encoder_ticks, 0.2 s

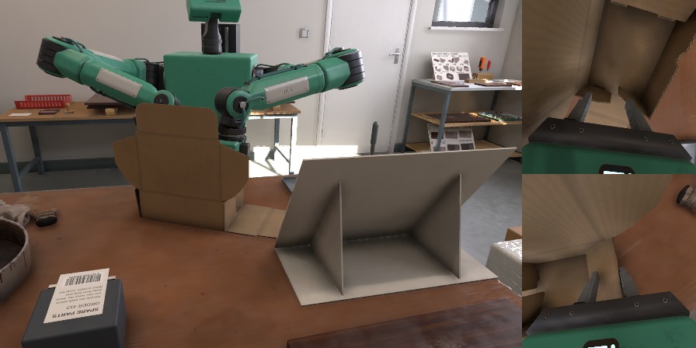R joints 107 19 -111 103 -107 71 -81, 627 -27 856, 48 -3 -88, -16 -99 -5, 39. L joints 107 35 -111 91 100 -74 -40, 660 175 869, 11 -4 -99, -99 5 -11, 63. Torso joints 485. Base. Camera 1515 339 1246, -93 -9 -37, -11 99 2
3266,2266,787,3224,825,2857,1124,39,3271,2441,790,3085,3189,1205,1598,63,485,0,0,2048

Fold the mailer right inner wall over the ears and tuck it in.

3264,2264,785,3222,830,2860,1120,35,3264,2447,787,3081,3185,1206,1584,64,484,0,0,2048
